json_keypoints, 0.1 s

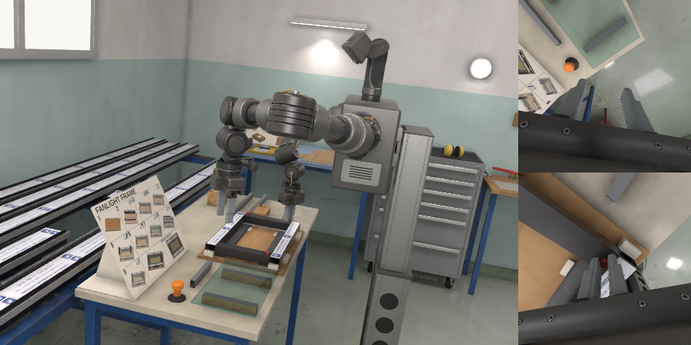R 303 -286 889, 0 0 -100, -67 -74 0, 12. L 393 442 1126, 1 0 -100, -65 76 0, 50. Base. Camera 64 1695 1593, 19 -95 -25, -97 -22 11
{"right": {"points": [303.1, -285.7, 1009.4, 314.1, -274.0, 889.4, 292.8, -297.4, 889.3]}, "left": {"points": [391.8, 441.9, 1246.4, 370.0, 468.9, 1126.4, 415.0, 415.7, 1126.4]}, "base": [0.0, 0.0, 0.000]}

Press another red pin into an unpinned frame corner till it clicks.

{"right": {"points": [303.6, -285.7, 1000.3, 310.3, -278.3, 880.3, 296.9, -293.1, 880.3]}, "left": {"points": [392.8, 440.9, 1246.5, 370.8, 468.1, 1126.5, 415.8, 414.9, 1126.5]}}
